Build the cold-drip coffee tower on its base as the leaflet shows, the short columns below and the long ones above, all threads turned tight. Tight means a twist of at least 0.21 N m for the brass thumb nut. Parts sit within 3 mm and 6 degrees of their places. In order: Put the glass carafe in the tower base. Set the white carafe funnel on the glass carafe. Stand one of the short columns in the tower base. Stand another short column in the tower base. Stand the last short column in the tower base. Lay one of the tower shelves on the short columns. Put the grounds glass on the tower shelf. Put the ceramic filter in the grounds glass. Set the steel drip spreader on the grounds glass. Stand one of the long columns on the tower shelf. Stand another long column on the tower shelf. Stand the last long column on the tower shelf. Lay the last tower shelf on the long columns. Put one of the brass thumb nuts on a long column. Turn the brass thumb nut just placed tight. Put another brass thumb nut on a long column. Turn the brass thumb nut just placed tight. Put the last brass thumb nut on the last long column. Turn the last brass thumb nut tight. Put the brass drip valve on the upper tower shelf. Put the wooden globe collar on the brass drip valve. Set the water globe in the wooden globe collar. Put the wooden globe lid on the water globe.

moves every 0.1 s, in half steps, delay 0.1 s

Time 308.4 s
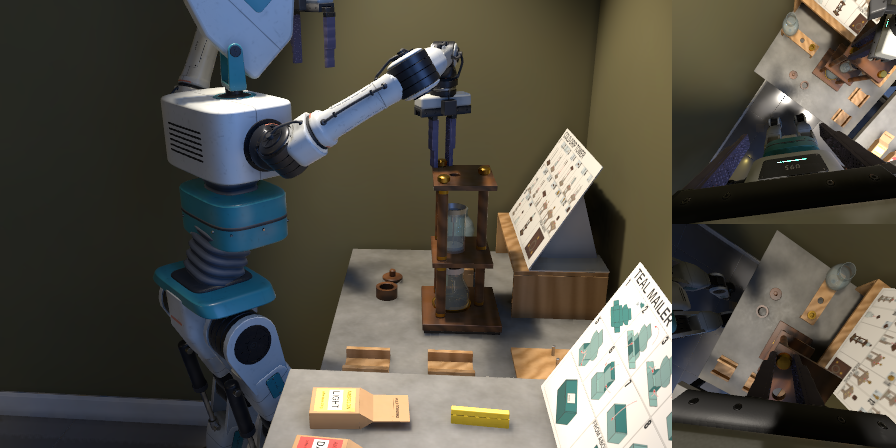C521 R564626663500600500597500525039e538560592 L486566690500600500561500421128e424529721

R499500498500492500500
R499500498500454500500
R500502500500412500500
R500502500498394501500e508514501
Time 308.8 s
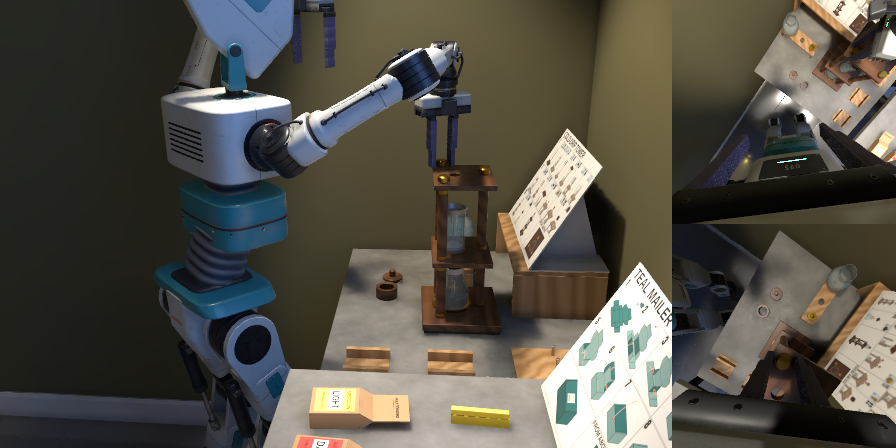C521 R563626663500600500588500547039e540562591 L486566690500600500561500421128e424529721

R500500500500392500500
R500500500500390500500
R500500497500390500500e507514499
R500500500500392500500
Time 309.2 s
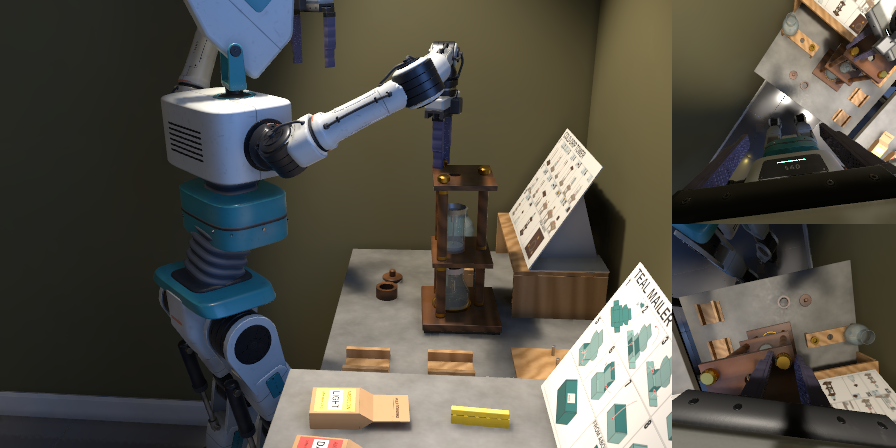C521 R564627663500600500526500597039e541565591 L486566690500600500561500421128e424529721

R500500500499392498500
R500502500499390498500e506512501
R500500500500390500500
R500500500500390500500
